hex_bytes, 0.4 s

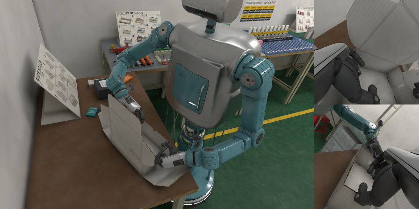R -48 679 709, 22 94 -26, 60 -34 -72, 16, tips 18 25 106, 17 70 107, 6 43 75. L 39 676 553, -62 24 75, 72 -22 66, 34, tips 15 -14 109, 15 -81 110, 6 -43 73. Base. Camera 766, 4 62 78, 100 -7 0

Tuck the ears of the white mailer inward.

75F7F4837800800800D218008008008008008008008008007BC7DC8479D98349D5A0080080080080A811809800800800800800800
